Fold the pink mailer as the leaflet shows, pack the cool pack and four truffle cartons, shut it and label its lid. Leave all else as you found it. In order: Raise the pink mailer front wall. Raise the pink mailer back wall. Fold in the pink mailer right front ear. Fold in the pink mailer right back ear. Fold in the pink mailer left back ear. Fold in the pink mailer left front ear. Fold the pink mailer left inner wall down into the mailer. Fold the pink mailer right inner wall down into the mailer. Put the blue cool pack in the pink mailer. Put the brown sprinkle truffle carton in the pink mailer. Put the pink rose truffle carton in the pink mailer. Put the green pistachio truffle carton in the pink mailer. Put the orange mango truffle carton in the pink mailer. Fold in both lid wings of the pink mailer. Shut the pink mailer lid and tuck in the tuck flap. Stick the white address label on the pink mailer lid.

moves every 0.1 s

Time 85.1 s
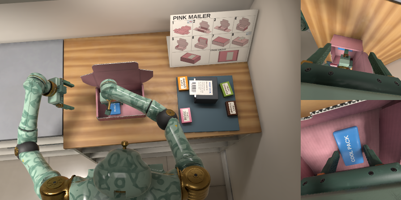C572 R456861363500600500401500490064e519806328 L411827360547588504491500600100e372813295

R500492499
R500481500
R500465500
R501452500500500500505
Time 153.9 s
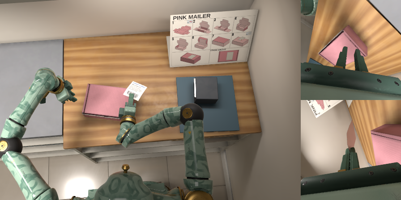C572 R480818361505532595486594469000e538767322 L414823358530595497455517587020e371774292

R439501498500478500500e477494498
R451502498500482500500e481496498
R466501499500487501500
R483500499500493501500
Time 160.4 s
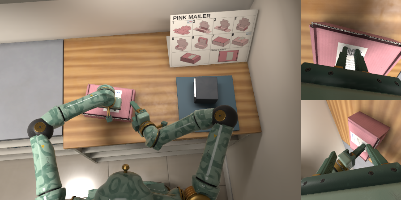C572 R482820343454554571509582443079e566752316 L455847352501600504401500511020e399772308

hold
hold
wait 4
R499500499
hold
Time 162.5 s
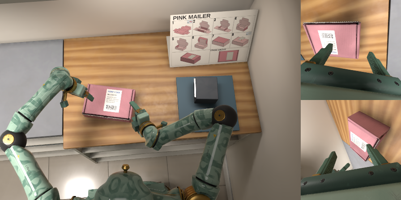C572 R481821343454554571509582443079e566752317 L421822360522598499410521538106e376767296

L470487508499507496500
L486493504500504498500
L496497501
hold
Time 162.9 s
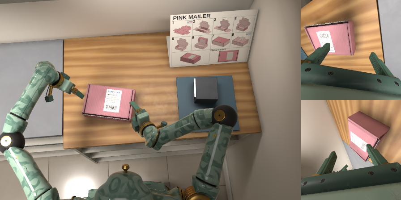C572 R481821343454554571509582443079e566752317 L413818363527596497414525544105e375768296

hold
hold
hold
hold
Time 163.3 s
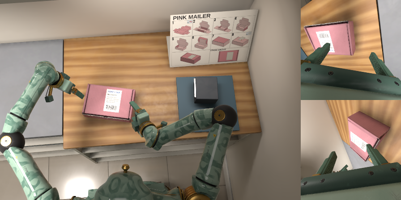C572 R481821343454554571509582443079e566752317 L413818363526596497414525544105e375768295

hold
hold
hold
hold
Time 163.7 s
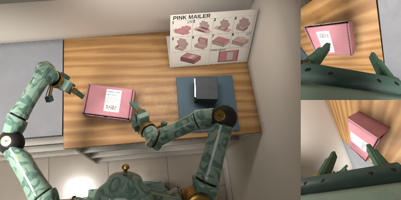C572 R481821343454554571509582443079e566752317 L413818363526596497414525544105e375768296

done
